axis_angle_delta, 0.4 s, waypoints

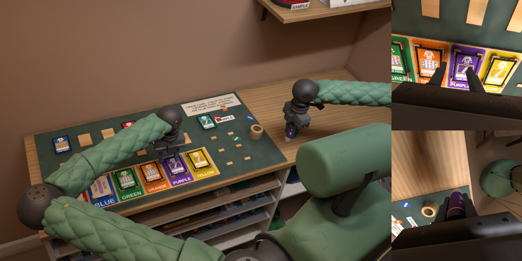R 496 -401 121, 0 0 -100, -98 22 0, 29. L 674 53 68, 0 0 -100, -30 -95 0, 48. Base. Camera -132 600 1163, 55 -46 -69, -58 -81 7

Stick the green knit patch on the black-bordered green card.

right position: 0.0 0.0 0.0; rotation: -0.13 -0.94 0.30 0.1; gripper: 2.1
left position: -0.8 -16.6 0.0; rotation: 0.00 0.01 -1.00 11.5
base: 0.0 0.0 0.0
